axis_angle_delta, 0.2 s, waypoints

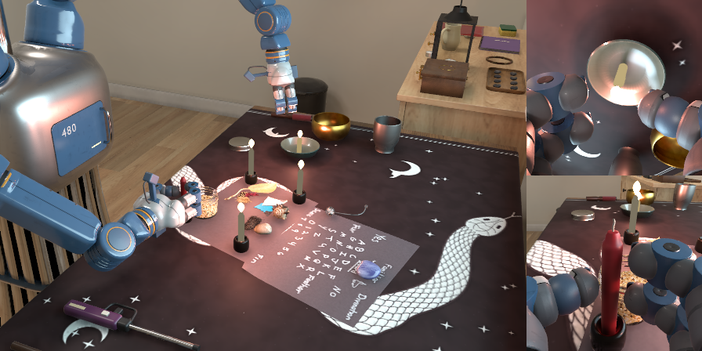R 490 -86 71, 12 99 -1, 99 -12 -1, 16, tips 0 -21 106, 20 17 109, -10 17 109. L 567 315 132, 20 -12 -97, -48 85 -20, 30, tips 0 27 108, 15 -25 109, -15 -26 110. Camera 987 -933 640, -31 82 -48, 93 36 2

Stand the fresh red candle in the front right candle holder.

right position: -0.1 -0.5 0.5; gripper: 3.9; thumb: 0.0 -1.2 0.1; index: -0.5 1.3 0.0; middle: -0.4 1.3 0.0
left position: 0.0 0.0 0.0; gripper: 3.0; thumb: 0.0 0.0 0.0; index: 0.0 0.0 0.0; middle: 0.0 0.0 0.0
